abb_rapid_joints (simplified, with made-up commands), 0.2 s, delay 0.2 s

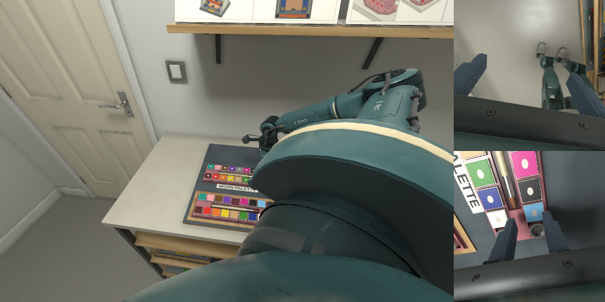R joints 57 99 -93 101 -92 54 -30, 270 -547 58, 1 1 -100, 53 -85 0, 35. L joints -5 120 15 118 121 -83 32, 347 350 357, 0 0 -100, 0 -100 0, 110. Torso joints 494. Base. Head -52 41. Camera 82 -66 590, 47 -59 -66, -78 -62 0
T_ROB_R: MoveAbsJ [56.9,98.8,-93.1,100.8,-91.6,53.5,-29.9], v10, fine, tool0;
T_ROB_R: g_MoveTo 35.0;
T_ROB_L: MoveAbsJ [-5.1,120.4,15.3,118.1,121.0,-83.4,32.0], v10, fine, tool0;
T_ROB_L: g_MoveTo 110.0;
Set_torso [494.1];
Set_base [0.0,0.0,0.0];
Set_head [-51.7,41.3];

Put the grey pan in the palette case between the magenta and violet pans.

T_ROB_R: MoveAbsJ [56.4,93.7,-91.9,76.2,-77.5,56.2,-54.7], v500, fine, tool0;
T_ROB_L: MoveAbsJ [-5.2,120.5,15.4,118.1,121.0,-83.3,32.0], v10, fine, tool0;
Set_base [-0.1,-0.1,0.0];
